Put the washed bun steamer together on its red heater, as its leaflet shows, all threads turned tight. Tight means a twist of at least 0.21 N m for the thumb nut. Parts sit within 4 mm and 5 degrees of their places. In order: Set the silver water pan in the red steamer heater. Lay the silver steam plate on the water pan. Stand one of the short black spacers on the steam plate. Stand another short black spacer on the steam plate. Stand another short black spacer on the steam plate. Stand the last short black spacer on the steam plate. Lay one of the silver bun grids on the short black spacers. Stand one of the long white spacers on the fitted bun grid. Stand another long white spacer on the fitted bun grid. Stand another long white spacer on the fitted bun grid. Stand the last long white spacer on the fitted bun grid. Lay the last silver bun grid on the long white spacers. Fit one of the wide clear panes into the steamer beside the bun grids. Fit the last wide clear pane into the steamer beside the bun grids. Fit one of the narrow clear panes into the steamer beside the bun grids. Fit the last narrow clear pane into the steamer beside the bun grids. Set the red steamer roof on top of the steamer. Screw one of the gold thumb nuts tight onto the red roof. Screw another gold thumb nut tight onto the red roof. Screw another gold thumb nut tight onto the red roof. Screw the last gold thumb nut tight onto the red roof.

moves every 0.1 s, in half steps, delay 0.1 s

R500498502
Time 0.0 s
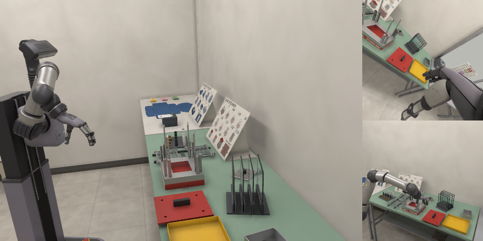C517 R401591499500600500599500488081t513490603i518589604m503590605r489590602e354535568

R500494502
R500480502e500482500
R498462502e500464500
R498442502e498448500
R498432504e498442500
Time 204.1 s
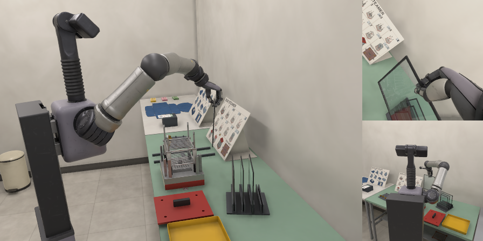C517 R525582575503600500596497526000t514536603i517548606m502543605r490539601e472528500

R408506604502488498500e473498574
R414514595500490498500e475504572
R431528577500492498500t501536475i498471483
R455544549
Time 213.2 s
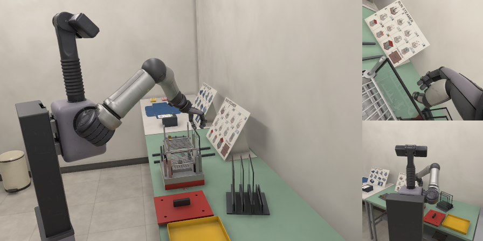C517 R512612589509600503593491535016t513526604i518555605m504553605r490553602e471534516

R594500368498518506500i500499500e530498407
R596512366498518506500e531508411
R596520366498518506500e531516415
R596522364498518504500e529522418
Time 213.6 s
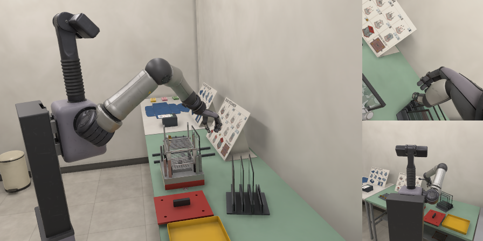C517 R530612566505600502597494525016t512525604i518554605m503554605r490554602e477533498

R598524364498520504500
R598524364498520504500
R596524366498520506500
R594524368498518506500e521542436
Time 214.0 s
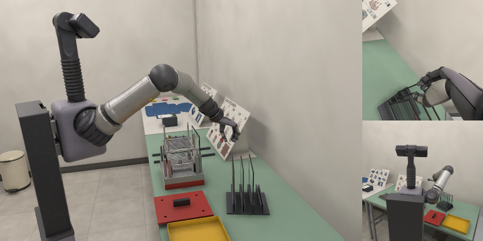C517 R546616544502600501599497515016t512525604i518554605m503554605r490554602e481538486

R586528379500516504500
R574536395500514504500
R551546427
R527552460498506500500
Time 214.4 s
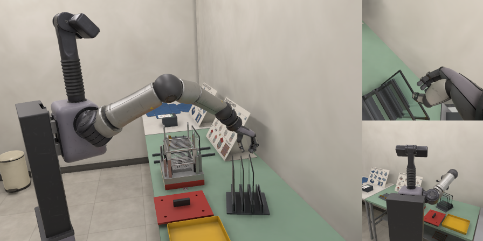C517 R557621528500600501600500507016t512525604i518554605m503554605r490554602e483543480

R510540484
R502522496
hold
hold
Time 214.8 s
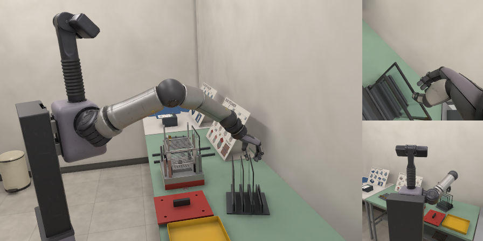C517 R560627524500600500600500506016t512525604i518554605m503554605r490554602e485547480

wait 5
R498496502
hold
hold
R496498502
hold
hold
hold
R498510502
